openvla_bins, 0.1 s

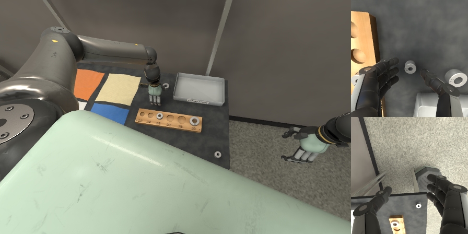R 474 125 543, 0 45 89, -16 88 -44, 77, tips 0 -48 145, 23 46 147, 0 47 147, -23 46 147. L -113 -117 834, 0 44 90, 17 -88 44, 46, tips 0 33 144, 23 -31 146, 0 -31 146, -23 -31 146. Base. Camera 735, 0 -44 -90

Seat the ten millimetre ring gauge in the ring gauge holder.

128 128 128 128 128 128 155 128 128 128 128 128 128 128 128 128 128 128 128 128 130 132 128 128 128 92 128 128 128 128 128 128 128 128 128 128 128 128 128 128 128
